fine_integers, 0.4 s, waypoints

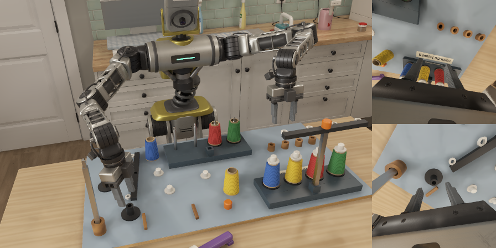R 599 -300 970, 8 14 -99, -87 50 0, 56. L 471 260 1074, 10 0 -99, 0 100 0, 56. Base. Camera 1401 -265 1652, -85 17 -50, 22 98 -4
59919,-30029,97013,-15050,26006,1223,5564,47086,26034,107398,-54,30395,70,5564,0,0,0

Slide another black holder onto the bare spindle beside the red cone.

59962,-29834,96613,-15055,25997,1200,5564,47096,26009,107486,-54,30397,66,5468,1,4,2
